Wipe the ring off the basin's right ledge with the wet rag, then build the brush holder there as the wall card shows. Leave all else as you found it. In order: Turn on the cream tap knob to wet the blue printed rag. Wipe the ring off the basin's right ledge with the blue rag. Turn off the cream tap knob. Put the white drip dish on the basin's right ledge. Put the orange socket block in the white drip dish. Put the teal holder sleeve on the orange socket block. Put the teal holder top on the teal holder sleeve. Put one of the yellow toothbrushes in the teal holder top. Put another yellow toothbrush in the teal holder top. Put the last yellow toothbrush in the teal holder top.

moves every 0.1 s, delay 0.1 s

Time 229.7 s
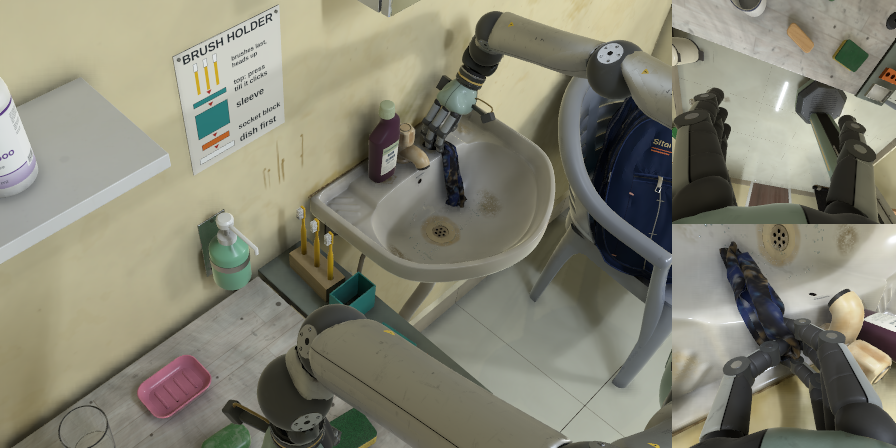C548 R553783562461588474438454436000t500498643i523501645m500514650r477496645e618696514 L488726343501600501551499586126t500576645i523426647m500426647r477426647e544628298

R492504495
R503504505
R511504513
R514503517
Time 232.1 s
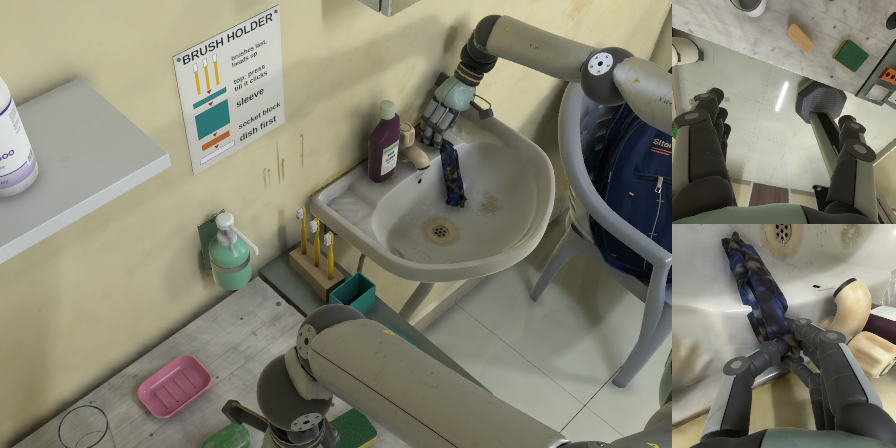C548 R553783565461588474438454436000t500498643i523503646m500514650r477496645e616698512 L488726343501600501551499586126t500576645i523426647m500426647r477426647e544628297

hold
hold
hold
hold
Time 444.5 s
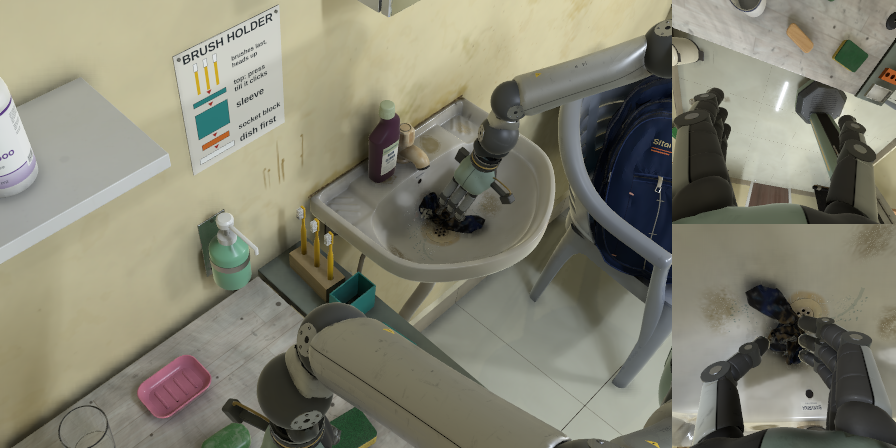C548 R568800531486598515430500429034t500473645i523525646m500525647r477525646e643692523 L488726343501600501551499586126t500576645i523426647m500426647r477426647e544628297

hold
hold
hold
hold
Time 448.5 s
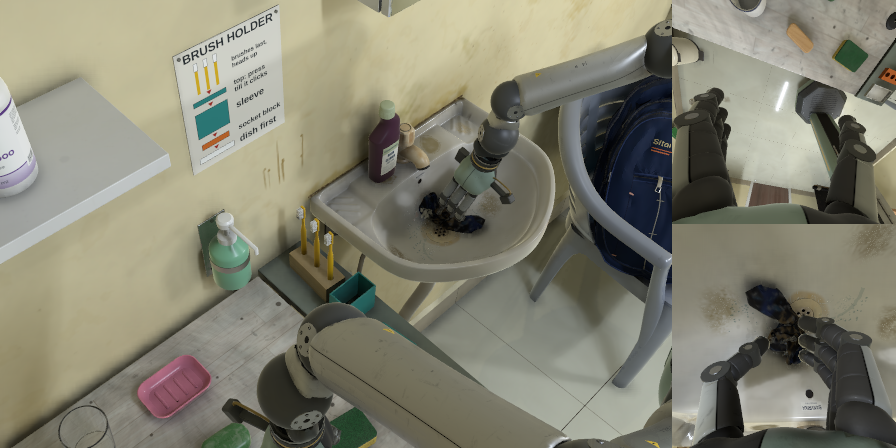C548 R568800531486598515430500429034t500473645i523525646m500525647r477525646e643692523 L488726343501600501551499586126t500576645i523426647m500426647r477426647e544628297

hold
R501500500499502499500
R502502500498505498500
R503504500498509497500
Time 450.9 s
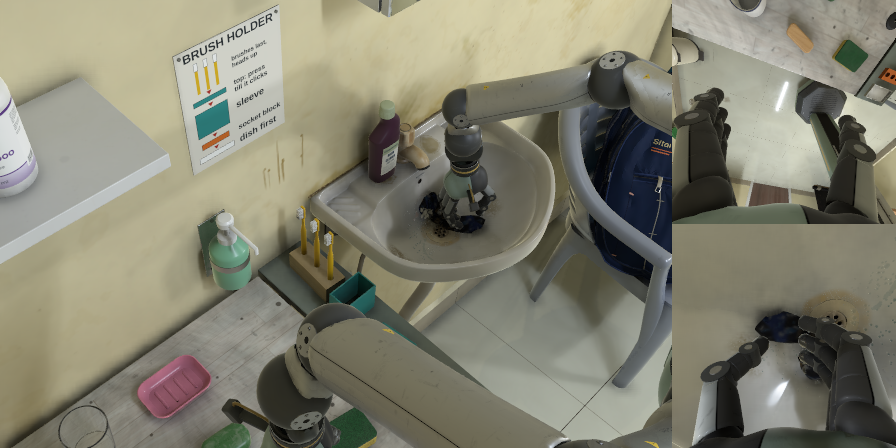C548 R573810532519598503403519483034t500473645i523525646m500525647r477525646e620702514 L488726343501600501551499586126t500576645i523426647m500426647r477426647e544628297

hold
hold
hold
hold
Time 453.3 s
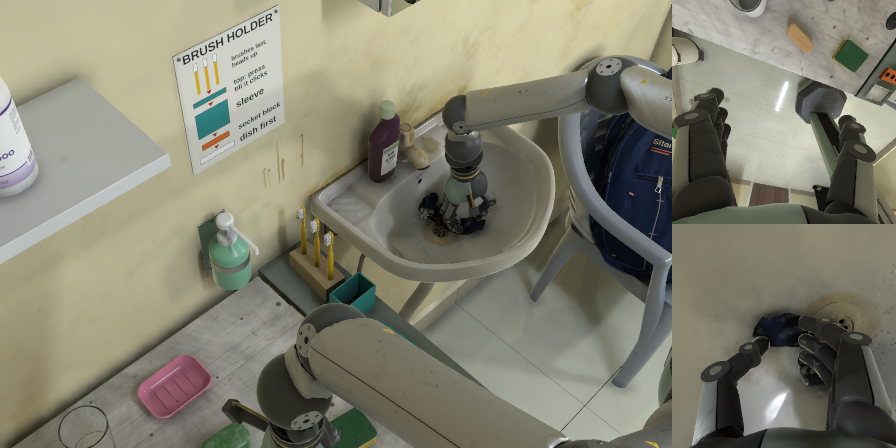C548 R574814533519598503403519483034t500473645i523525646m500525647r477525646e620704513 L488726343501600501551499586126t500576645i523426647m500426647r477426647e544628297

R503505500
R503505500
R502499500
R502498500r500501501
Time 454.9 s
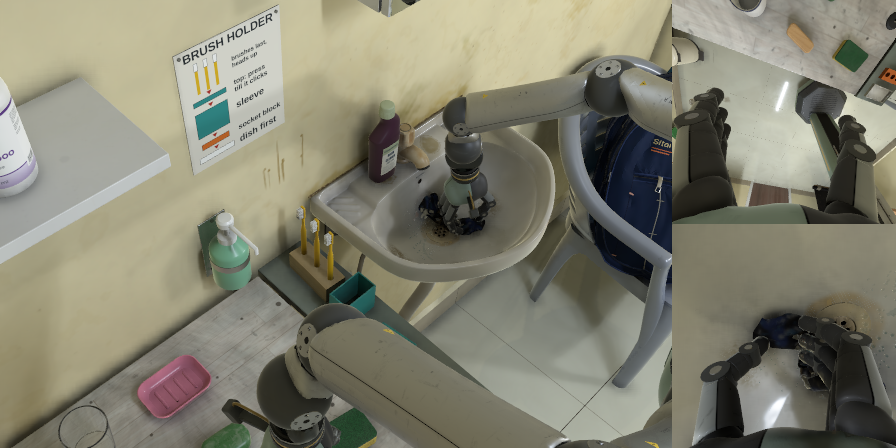C548 R574815533519598503403519483034t500473645i523525646m500525647r477525647e620705512 L488726343501600501551499586126t500576645i523426647m500426647r477426647e544628297

hold
hold
Rm500501500
hold
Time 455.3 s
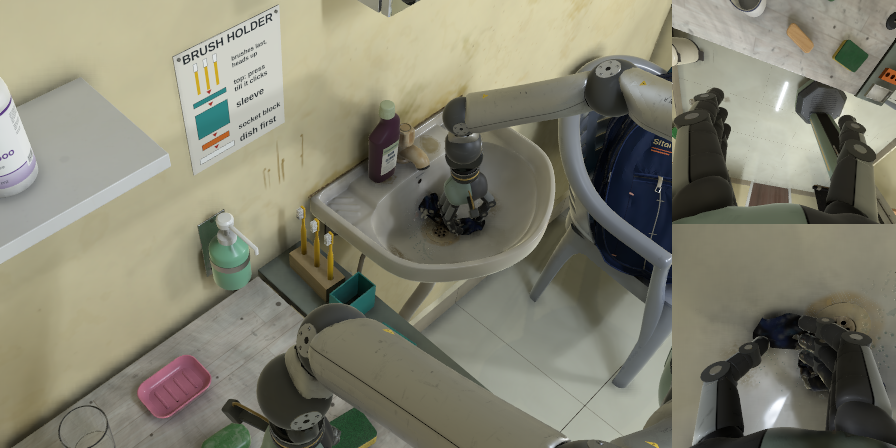C548 R574815533519598503403519483034t500473645i523525646m500525647r477525647e620705512 L488726343501600501551499586126t500576645i523426647m500426647r477426647e544628297

hold
hold
hold
hold
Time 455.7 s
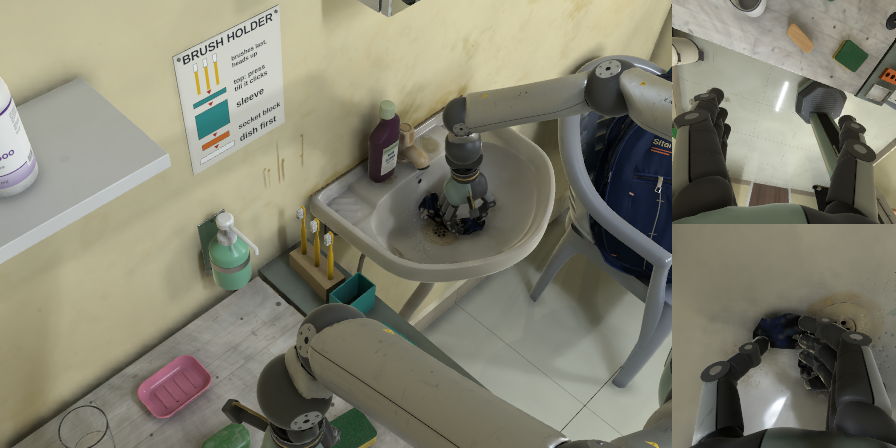C548 R574815533519598503403519483034t500473645i523525646m500525647r477525647e620705512 L488726343501600501551499586126t500576645i523426647m500426647r477426647e544628297

hold
hold
hold
hold
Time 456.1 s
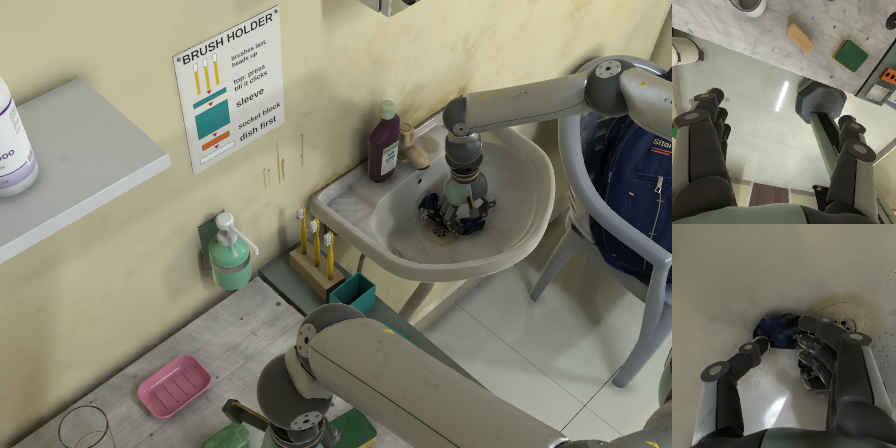C548 R574815533519598503403519483034t500473645i523525646m500525647r477525647e620705512 L488726343501600501551499586126t500576645i523426647m500426647r477426647e544628297

hold
hold
hold
hold
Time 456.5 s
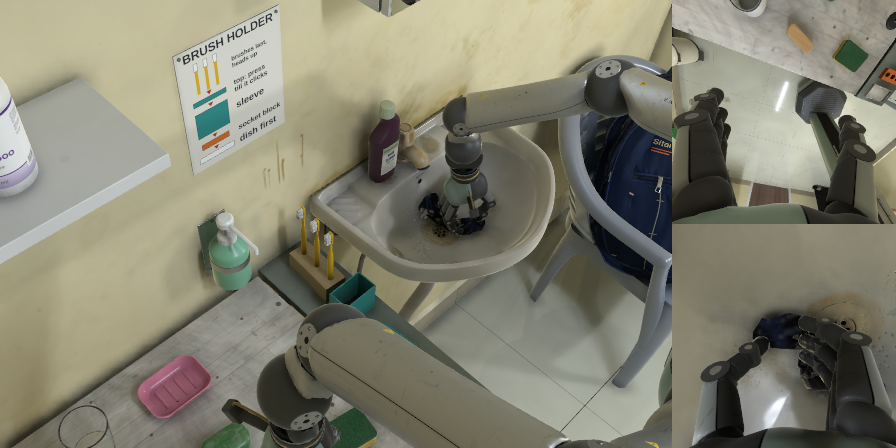C548 R574815533519598503403519483034t500473645i523525646m500525647r477525647e620705512 L488726343501600501551499586126t500576645i523426647m500426647r477426647e544628297

hold
hold
hold
hold
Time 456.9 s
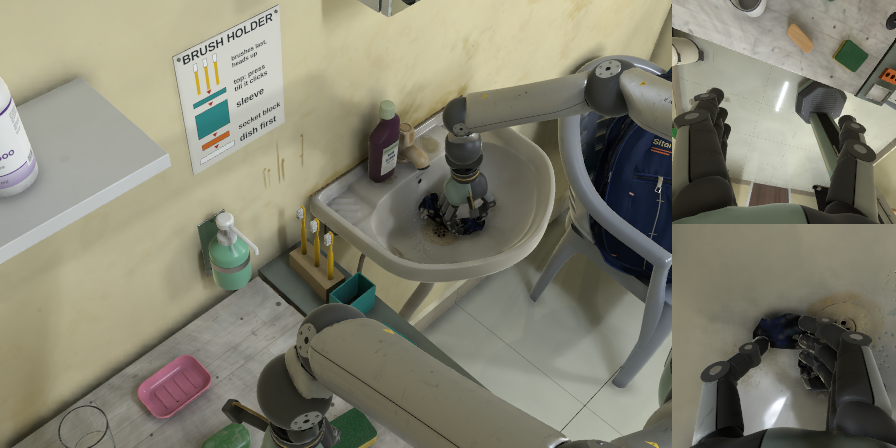C548 R574815533519598503403519483034t500473645i523525646m500525647r477525647e620705512 L488726343501600501551499586126t500576645i523426647m500426647r477426647e544628297

hold
Rm500501500r500500499
Rr500500499
Rr500501500
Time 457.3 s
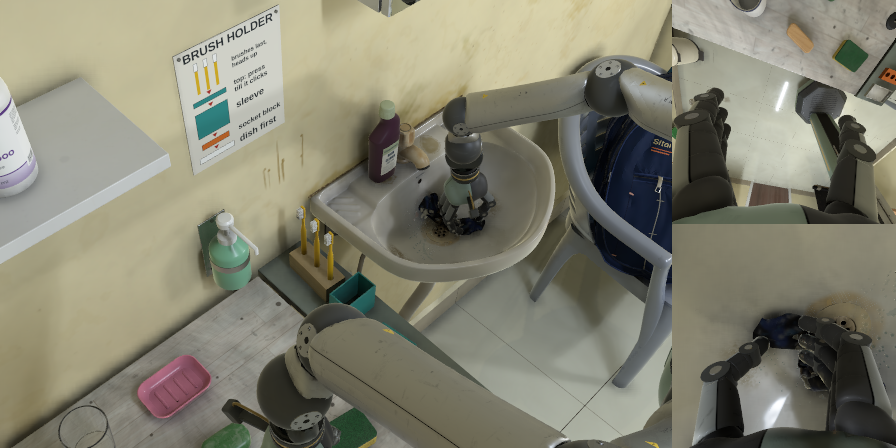C548 R574815533519598503403519483034t500473645i523525646m500525647r477525647e620705512 L488726343501600501551499586126t500576645i523426647m500426647r477426647e544628297

Rr500500501
hold
hold
hold
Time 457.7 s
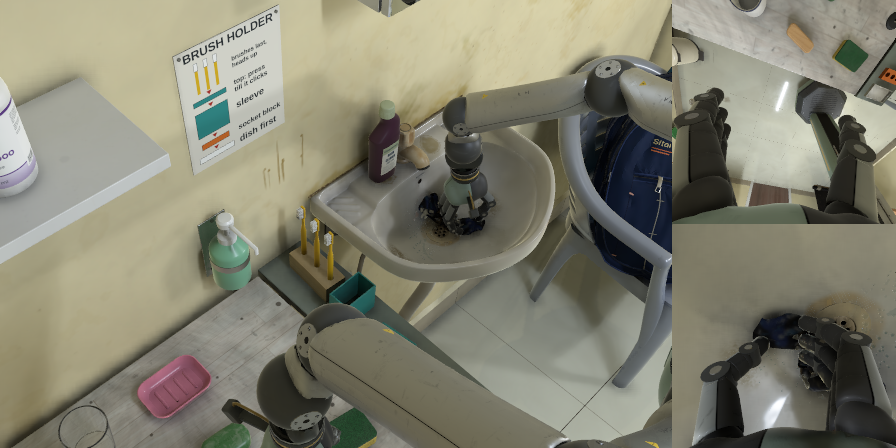C548 R574815533519598503403519483034t500473645i523525646m500525646r477525647e620705512 L488726343501600501551499586126t500576645i523426647m500426647r477426647e544628297

hold
Rr500501500
hold
hold
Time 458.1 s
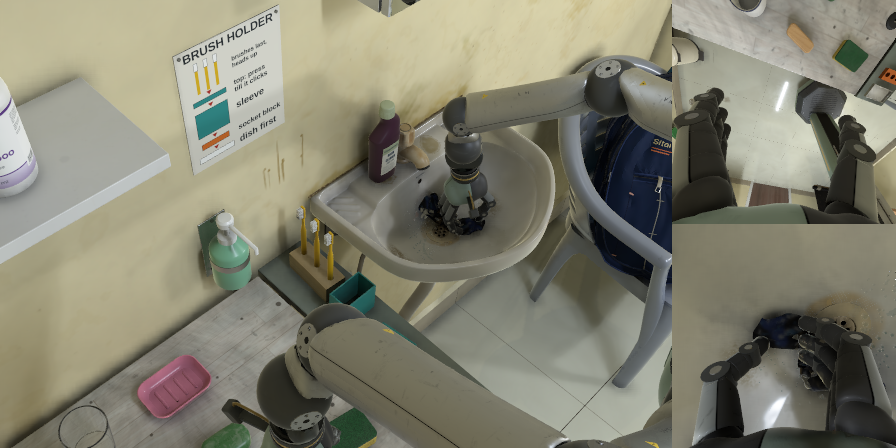C548 R574815533519598503403519483034t500473645i523525646m500525646r477525647e620705512 L488726343501600501551499586126t500576645i523426647m500426647r477426647e544628297

hold
hold
hold
hold
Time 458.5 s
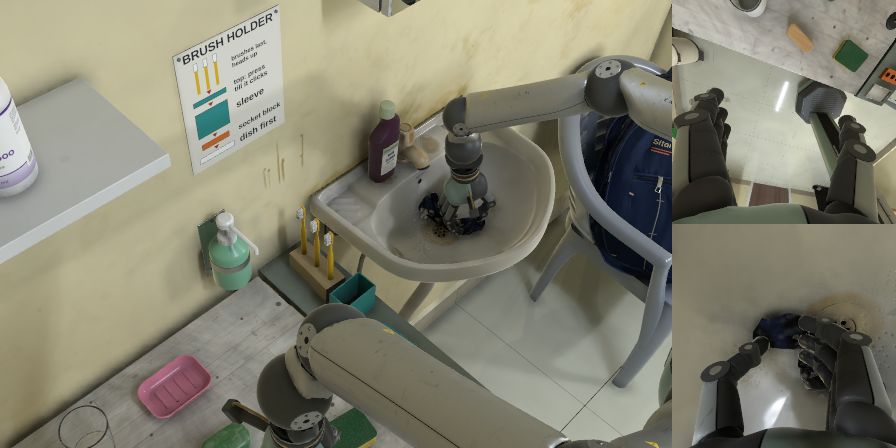C548 R574815533519598503403519483034t500473645i523525646m500525646r477525647e620705512 L488726343501600501551499586126t500576645i523426647m500426647r477426647e544628297

hold
hold
hold
hold
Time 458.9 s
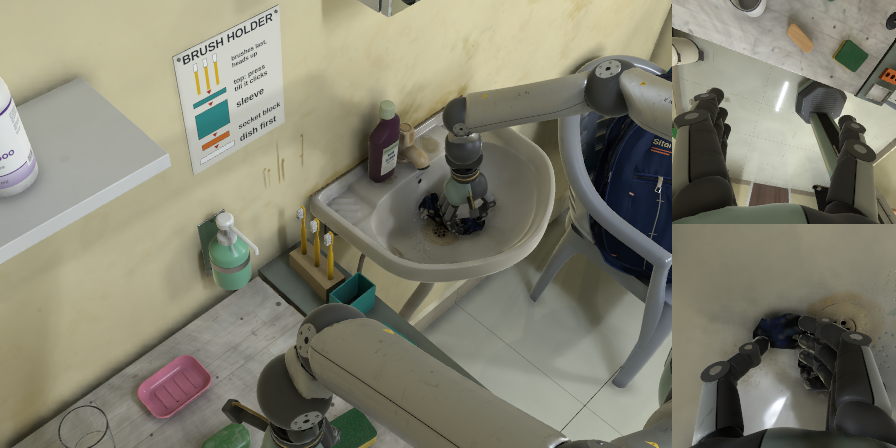C548 R574815533519598503403519483034t500473645i523525646m500525646r477525647e620705512 L488726343501600501551499586126t500576645i523426647m500426647r477426647e544628297

hold
hold
hold
hold
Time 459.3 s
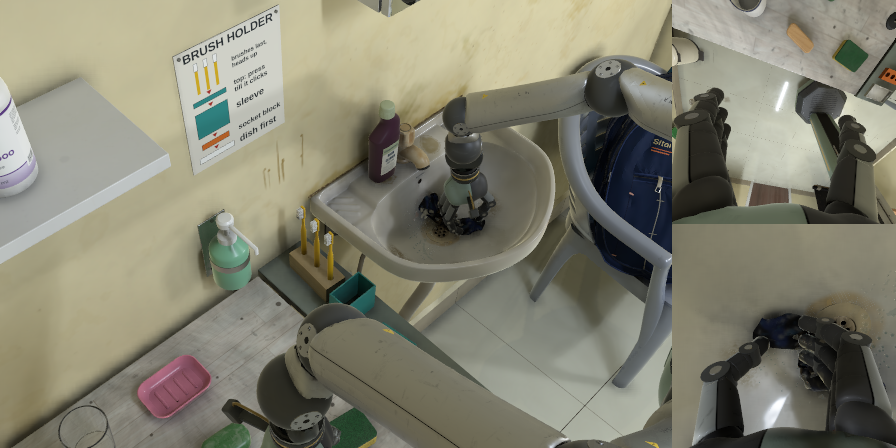C548 R574815533519598503403519483034t500473645i523525646m500525646r477525647e620705512 L488726343501600501551499586126t500576645i523426647m500426647r477426647e544628297

hold
hold
hold
hold
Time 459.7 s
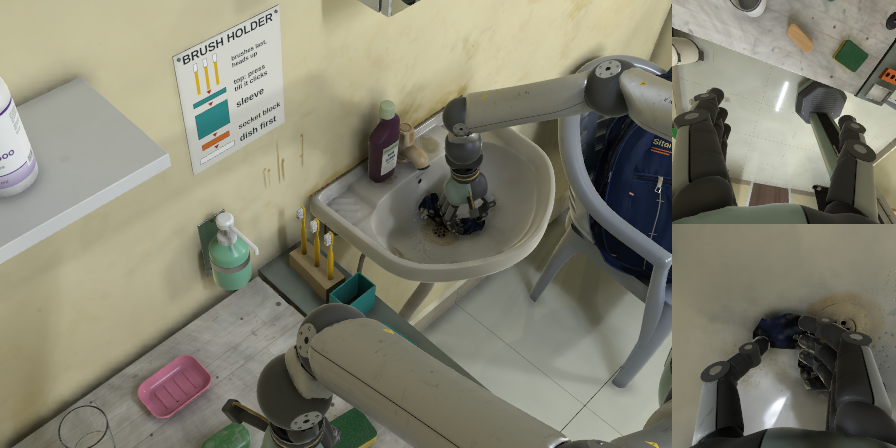C548 R574815533519598503403519483034t500473645i523525646m500525646r477525647e620705512 L488726343501600501551499586126t500576645i523426647m500426647r477426647e544628297

Ri500499500m500499500r500499500
Rt500504500i500496500m500495500r500495500
R502501500i500495500
Rt500504500m500495500r500495500
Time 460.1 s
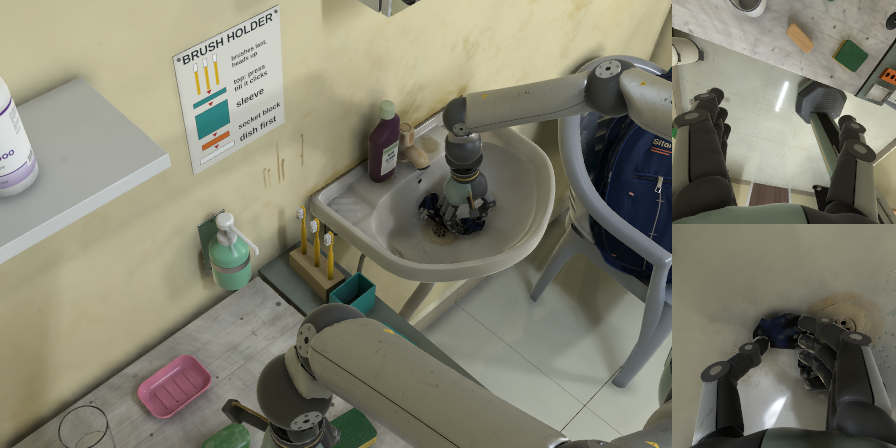C548 R574815533519598503403519483032t500474645i523524646m500524646r477524647e620705512 L488726343501600501551499586126t500576645i523426647m500426647r477426647e544628297

Rt500504500i500495500m500495500r500495500
Rt500504500i500495500m500495500r500495500
Rt500504500m500495500r500495500
R502501499t500504500i500495500m500495500r500495500
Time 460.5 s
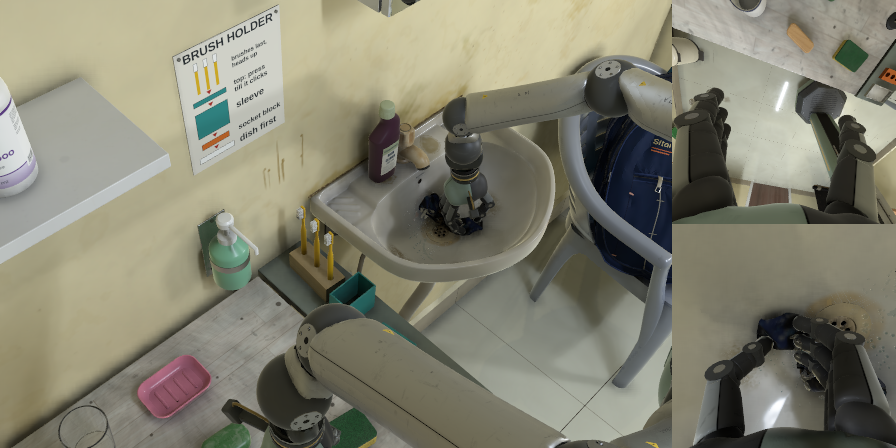C548 R574815533519598503403519483023t500478645i523518646m500519647r477518647e620705512 L488726343501600501551499586126t500576645i523426647m500426647r477426647e544628297

Rt500504500i500495500m500495500r500495500
Rt500504500m500495500r500495500
Rt500504500i500495500m500495500r500495500
Rt500504500i500495500m500495500r500495500
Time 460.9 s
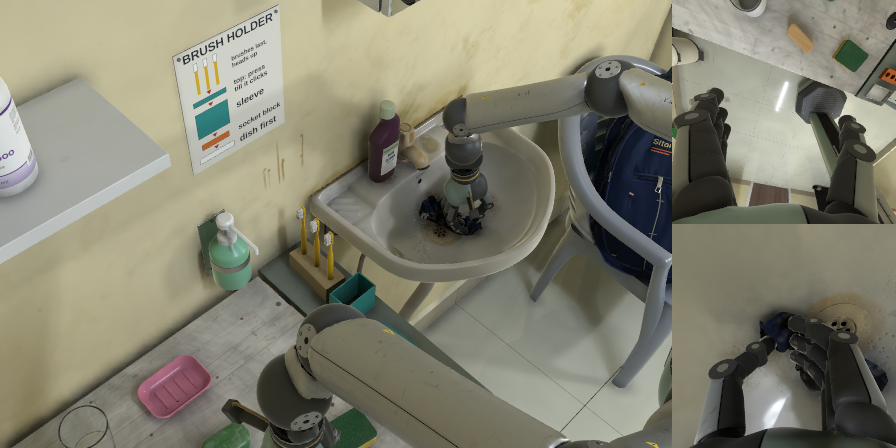C548 R574815533519598503403519483014t500482645i523513646m500514647r477513647e620705512 L488726343501600501551499586126t500576645i523426647m500426647r477426647e544628297

Rt500504500i500495500m500495500r500495500
R502501500t500504500i500495500m500495500r500495500
Rt500504500i500495500m500495500r500495500
Rt500504500i500495500m500494500r500495500
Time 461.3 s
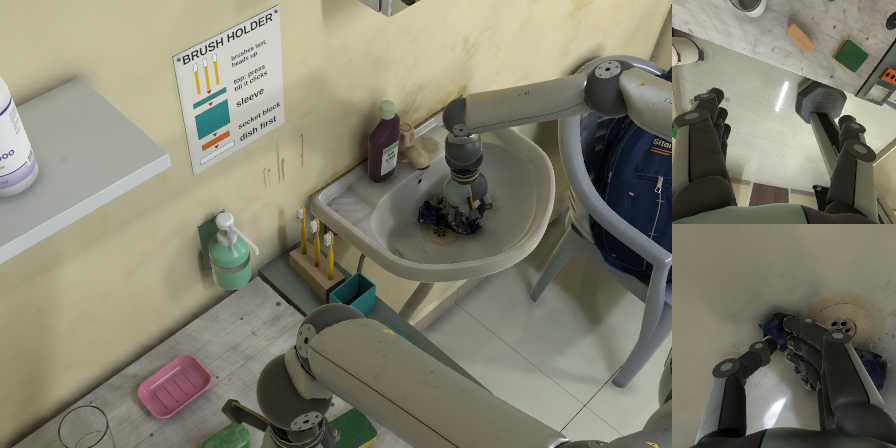C548 R574815533519598503403519483006t500486645i523508647m500510647r477507647e620705512 L488726343501600501551499586126t500576645i523426647m500426647r477426647e544628297

Rt500505500i500495500m500494500r500494500
Rt500505500i500495500m500496500
R503501500t500506500m500499499
R503501500t500503498i500499499m500496498r500498499
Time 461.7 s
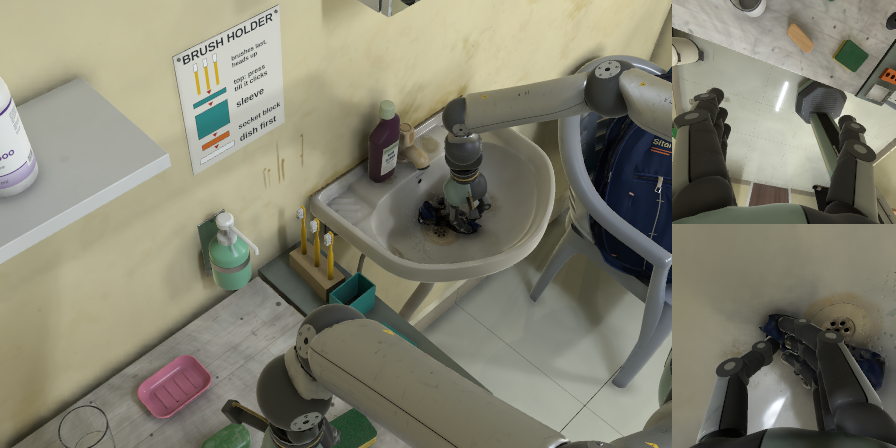C548 R573815533518598503403519483002t500488646i523503647m500507648r477501647e620705512 L488726343501600501551499586126t500576645i523426647m500426647r477426647e544628297

R502501500t500508496i500497498m500492497r500496498
Rt500511495i500495498m500489497r500495498
Rt500512495i500495498r500495498
hold
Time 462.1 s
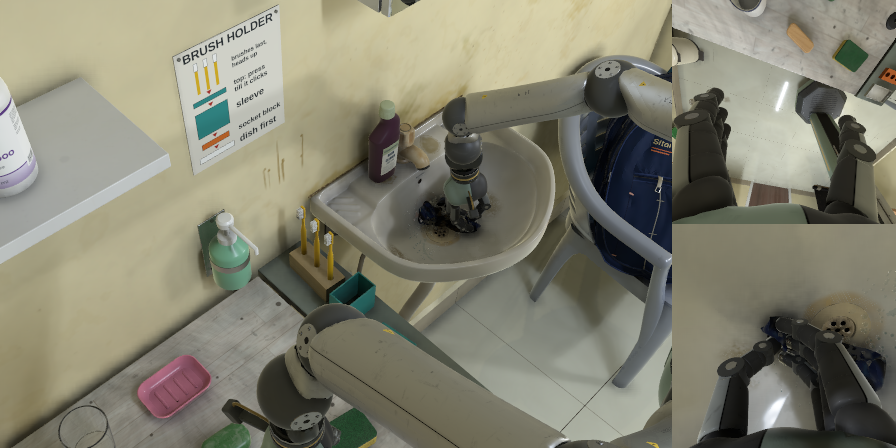C548 R573815533519598503403519483001t500489645i523500646m500508648r477498646e620705512 L488726343501600501551499586126t500576645i523426647m500426647r477426647e544628297

Rm500489496
hold
R502501500
hold
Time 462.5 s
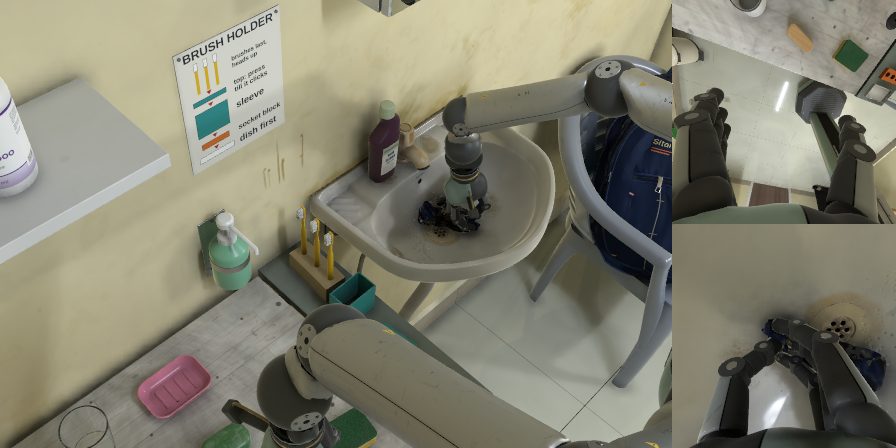C548 R574815533519598503403519483000t500490645i523497644m500508648r477495644e620705512 L488726343501600501551499586126t500576645i523426647m500426647r477426647e544628297

hold
hold
hold
hold
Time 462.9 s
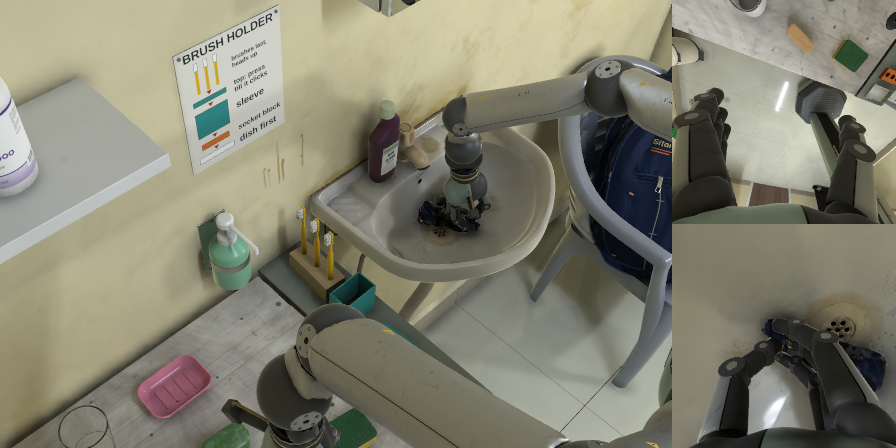C548 R574815533519598503403519483000t500490645i523497644m500508648r477495644e620705512 L488726343501600501551499586126t500576645i523426647m500426647r477426647e544628297

hold
R502493500
R502484500500499500500
R500472502499496502500e506479509
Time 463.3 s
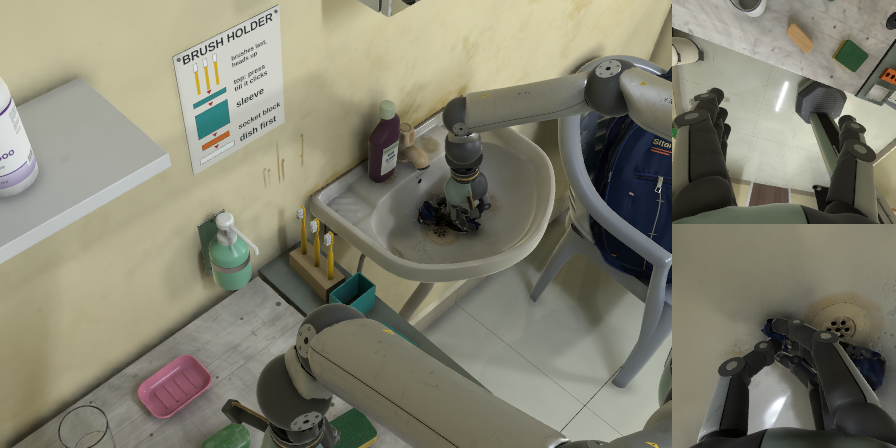C548 R574814533519598503403519483000t500491645i523497644m500509648r477495644e620704513 L488726343501600501551499586126t500576645i523426647m500426647r477426647e544628297

R499462504498493504500e511470512
R497453508497490506500e514465513
R496452511496487507500e517466510
R494453516496485508500e515472509
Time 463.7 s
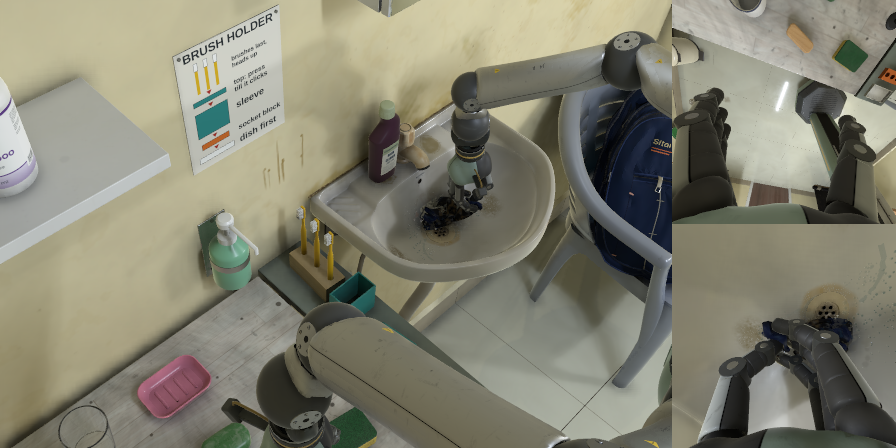C548 R572799535513599502405513472000t500491645i523496644m500509649r477495644e626692518 L488726343501600501551499586126t500576645i523426647m500426647r477426647e544628297

R492455520496484509500e514476506
R489460526497484509500
R486468531498484509500
R481482534498484509500
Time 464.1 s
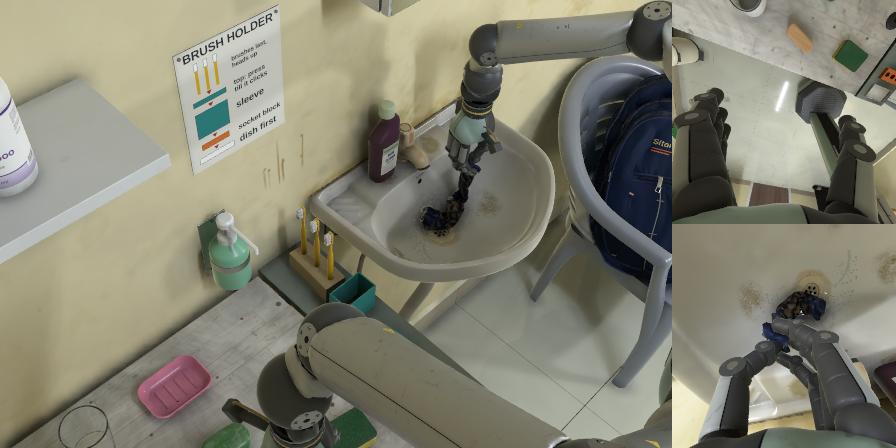C548 R568780544500600498413499451000t500492645i523496644m500509649r477495644e633681521 L488726343501600501551499586126t500576645i523426647m500426647r477426647e544628297

R477492537499485509500
R479501534500487508500
R482506530500489507500
R489509519500494504500
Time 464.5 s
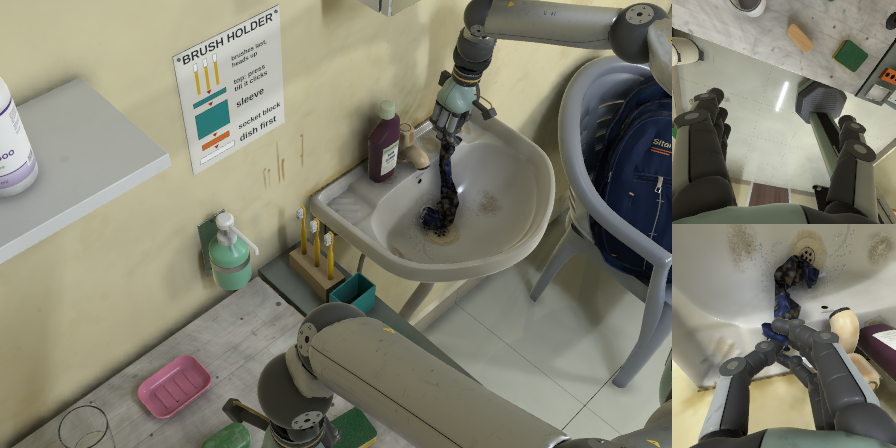C548 R559776559488599494427487433000t500492645i523496644m500509649r477495644e623682517 L488726343501600501551499586126t500576645i523426647m500426647r477426647e544628297

R495510510501498502500
R500508504
R503504501
R503501500
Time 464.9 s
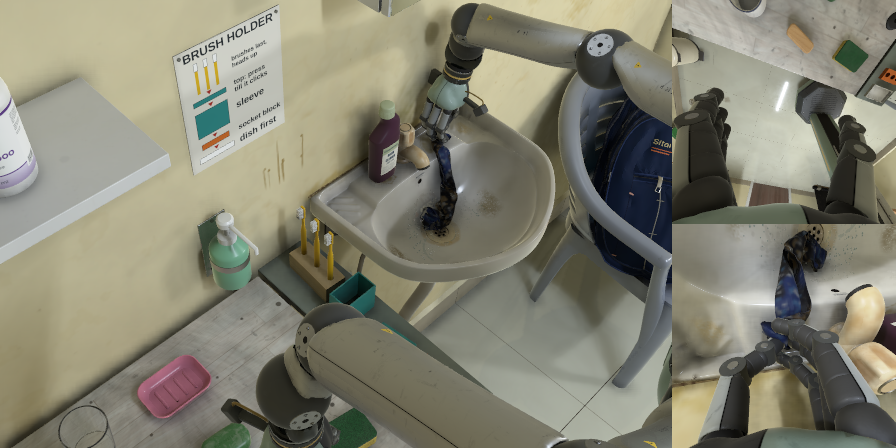C548 R555780565484599493432484429000t500492645i523496644m500509649r477495644e612689511 L488726343501600501551499586126t500576645i523426647m500426647r477426647e544628297

hold
hold
hold
hold
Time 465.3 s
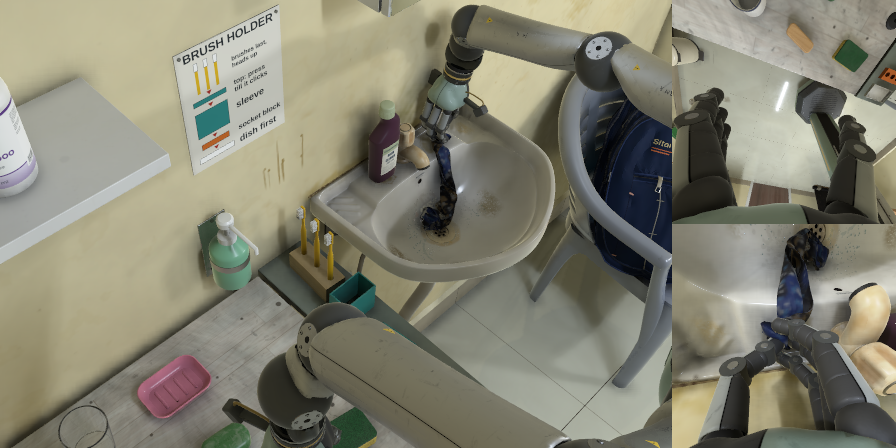C548 R555781566484599494431484429000t500492645i523496644m500509649r477495644e611690510 L488726343501600501551499586126t500576645i523426647m500426647r477426647e544628297

hold
R503499498
R504499497
hold
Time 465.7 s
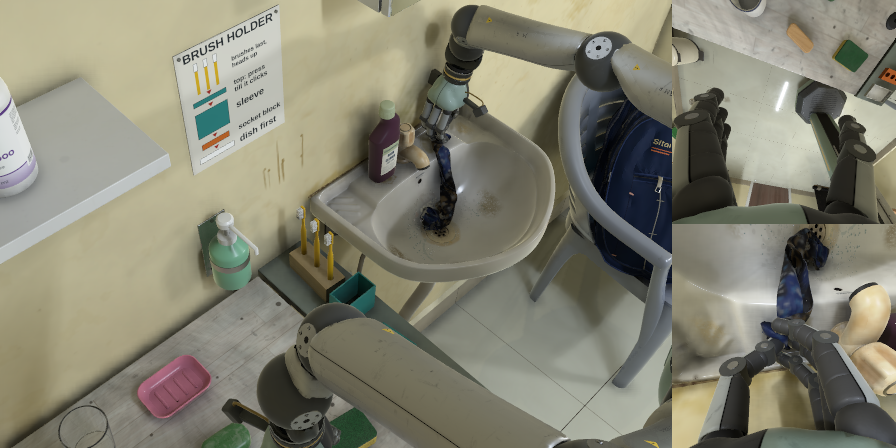C548 R555781566484599494431485429000t500492645i523496644m500509649r477495644e612690510 L488726343501600501551499586126t500576645i523426647m500426647r477426647e544628297

hold
hold
hold
hold
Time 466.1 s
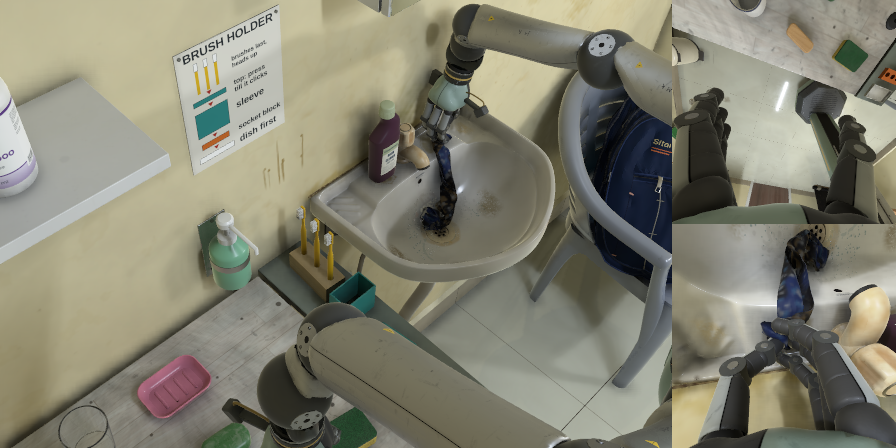C548 R555781566484599494431485429000t500492645i523496644m500509649r477495644e612689511 L488726343501600501551499586126t500576645i523426647m500426647r477426647e544628297

hold
hold
hold
hold
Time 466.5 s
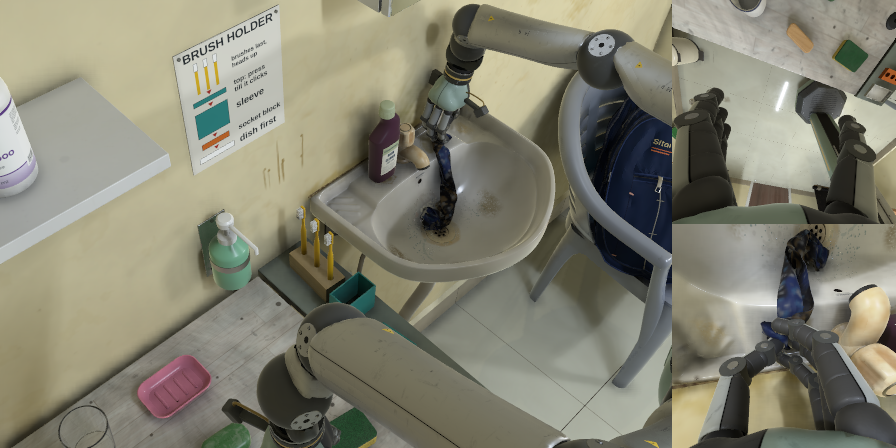C548 R555781566484599494431485429000t500492645i523496644m500509649r477495644e612689511 L488726343501600501551499586126t500576645i523426647m500426647r477426647e544628297

hold
hold
hold
hold
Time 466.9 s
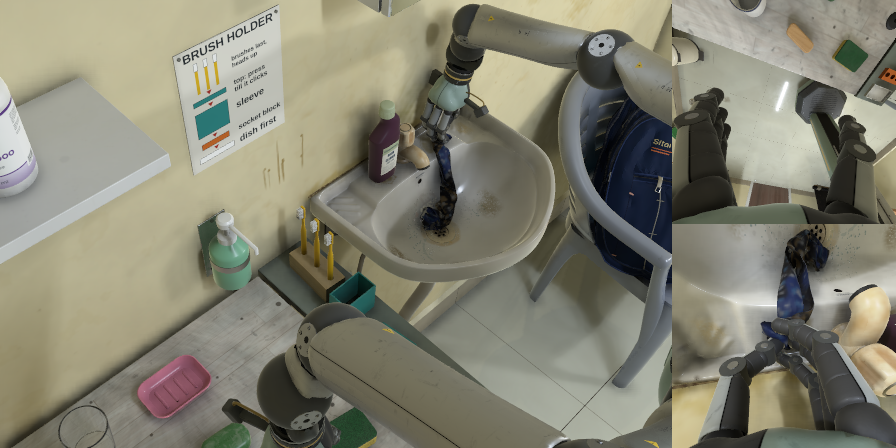C548 R555781566484599494431485429000t500492645i523496644m500509649r477495644e612689511 L488726343501600501551499586126t500576645i523426647m500426647r477426647e544628297

hold
hold
hold
hold
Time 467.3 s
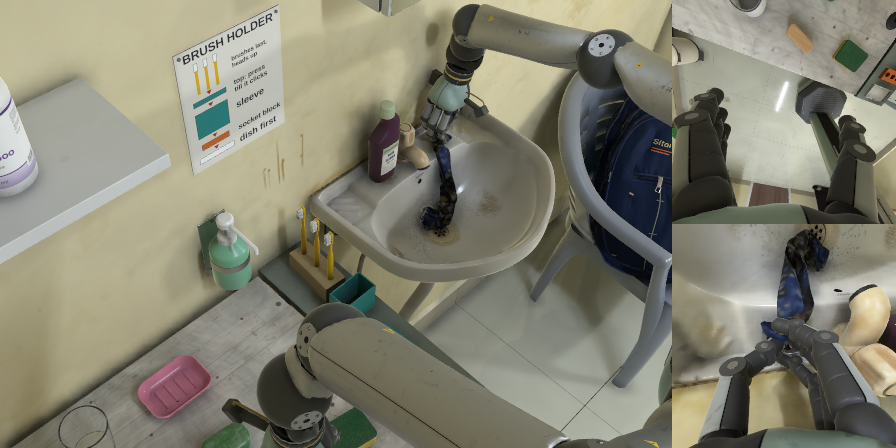C548 R555781566484599494431485429000t500492645i523496644m500509649r477495644e612689511 L488726343501600501551499586126t500576645i523426647m500426647r477426647e544628297

hold
hold
hold
hold
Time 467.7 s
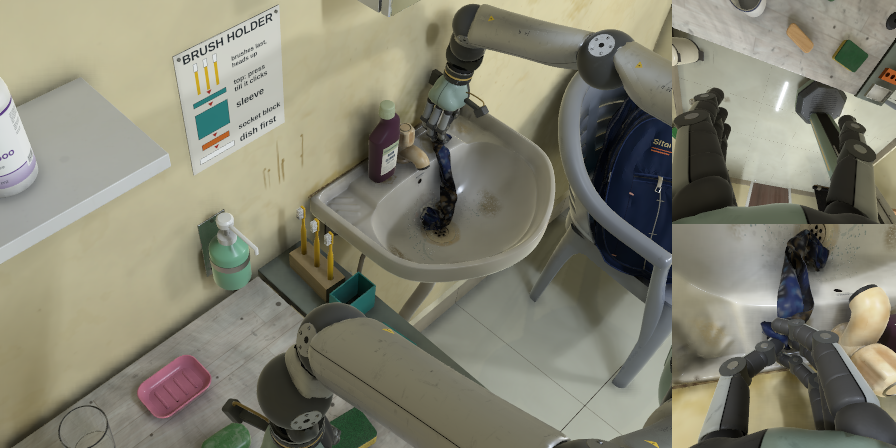C548 R555781566484599494431485429000t500492645i523496644m500509649r477495644e612689511 L488726343501600501551499586126t500576645i523426647m500426647r477426647e544628297

hold
hold
hold
hold
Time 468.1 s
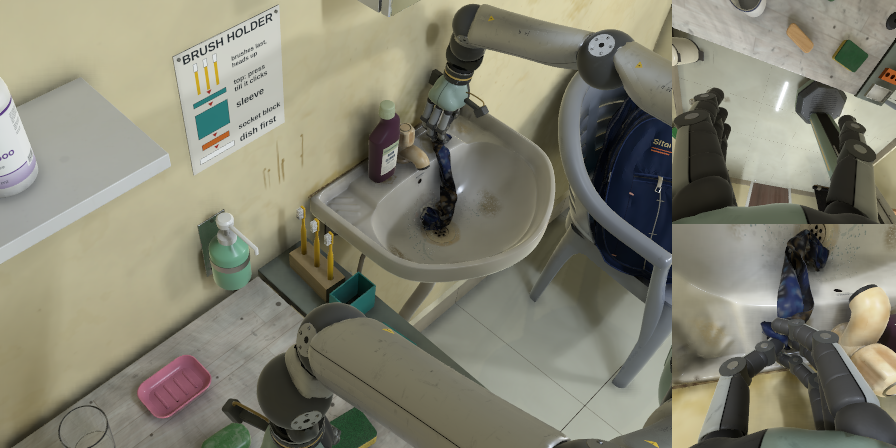C548 R555781566484599494431485429000t500492645i523496644m500509649r477495644e612689511 L488726343501600501551499586126t500576645i523426647m500426647r477426647e544628297

hold
R500501496
R497503492
R494504489
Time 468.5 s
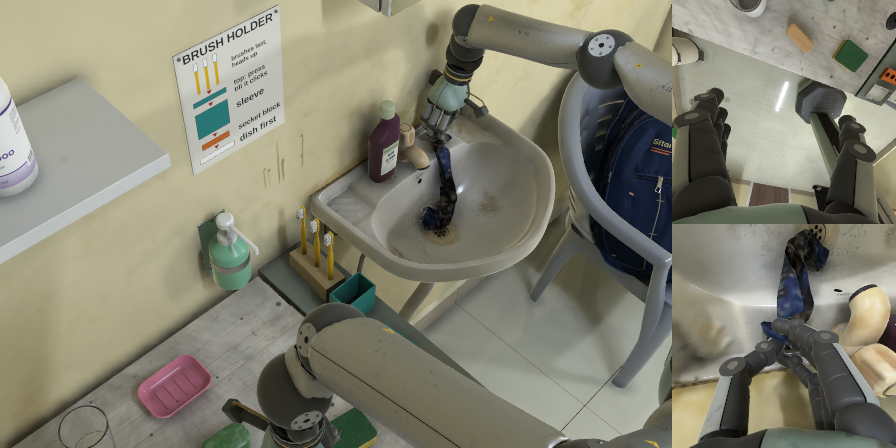C548 R555781565484599494431485429000t500492645i523496644m500509649r477495644e612689511 L488726343501600501551499586126t500576645i523426647m500426647r477426647e544628297

R492504487
R497504492
R507503502
R513503509
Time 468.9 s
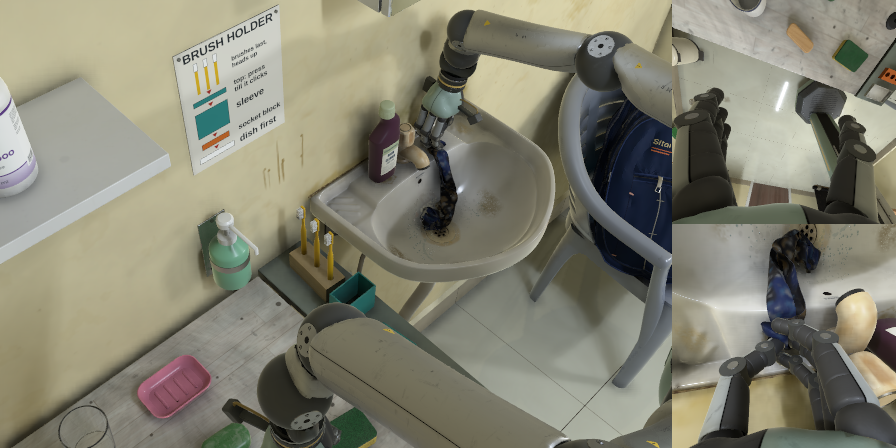C548 R552782562484599494431485429000t500492644i523496644m500510649r477495644e612690510 L488726343501600501551499586126t500576645i523426647m500426647r477426647e544628297

R515502511
R509502505
R499503495
R493503487
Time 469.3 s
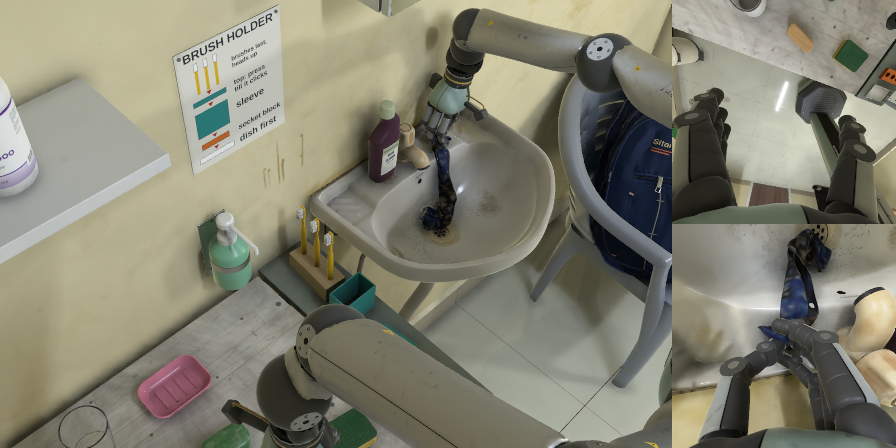C548 R555783565484599494431484429000t500493644i523496644m500510649r477495644e612691511 L488726343501600501551499586126t500576645i523426647m500426647r477426647e544628297

R489503484500499500500
R496503492
R506503502
R513503509
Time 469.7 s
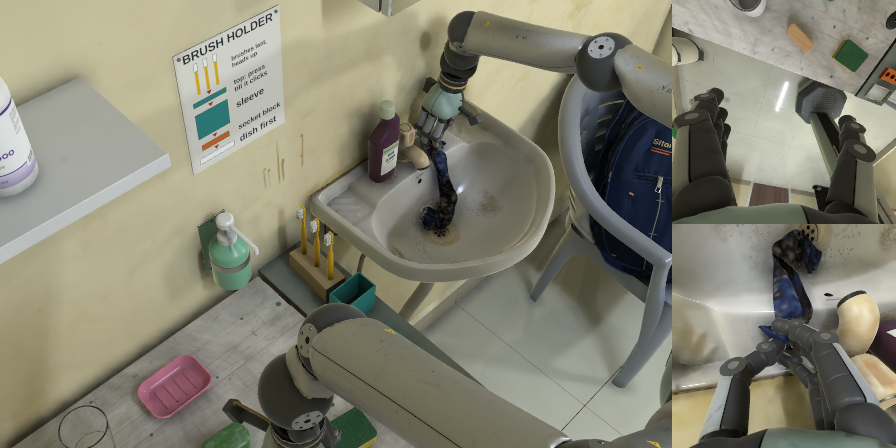C548 R552783562484599494432485429000t500493644i523496644m500510649r477495644e612690510 L488726343501600501551499586126t500576645i523426647m500426647r477426647e544628298

R516503512
R510505506503500503500
R498504497508500507500
R490502492511501509500
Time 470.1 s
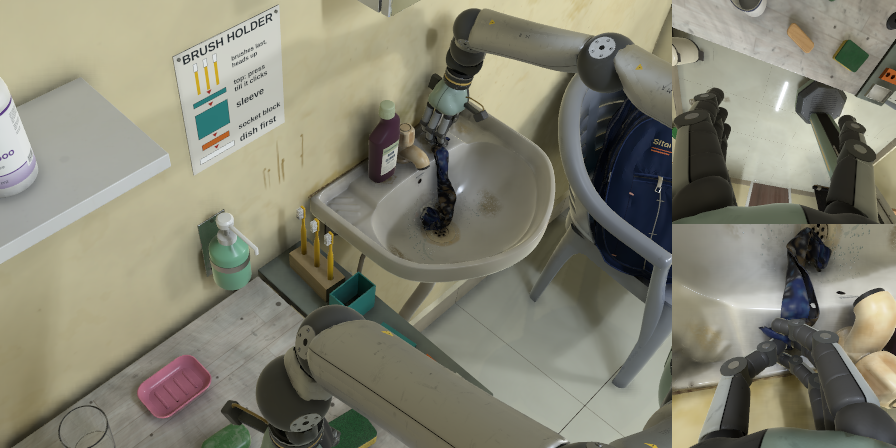C548 R555783565482598495432484428000t500494643i523496644m500511649r477495644e616690513 L488726343501600501551499586126t500576645i523426647m500426647r477426647e544628297

R485502491512501510500
R490503498512500510500
R500502507512500510500
R508502514512501510500
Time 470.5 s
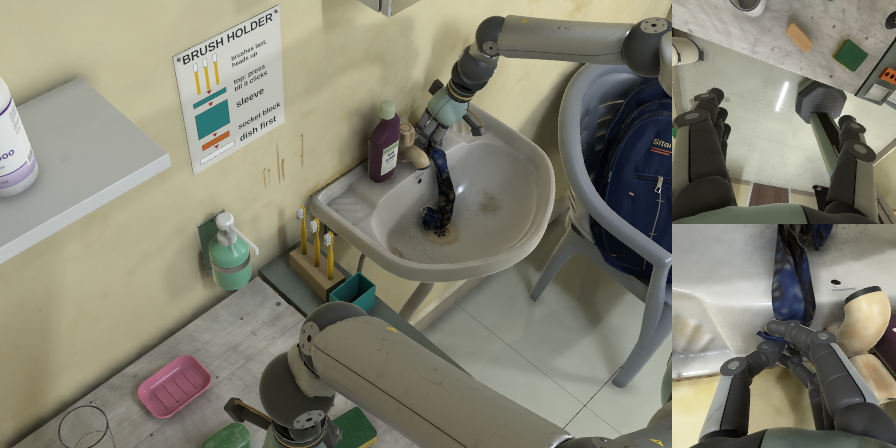C548 R551783563469594512434488426000t500494644i523490640m500511649r477495644e635690521 L488726343501600501551499586126t500576645i523426647m500426647r477426647e544628298

R511503517512501511500
R506503510508501508500
R499504498
R491505491501500501500
